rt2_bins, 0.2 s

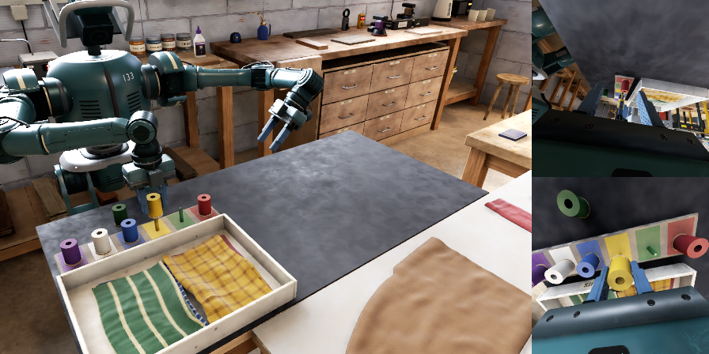R 502 -37 99, -1 0 -100, -1 100 0, 36. L 479 325 170, -7 -64 -76, 100 -10 0, 58. Base. Camera 1314 -293 651, -70 51 -50, 58 81 2

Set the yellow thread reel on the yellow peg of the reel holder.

0 128 128 127 128 128 128 187 128 128 128 128 128 128 120 128 128 128
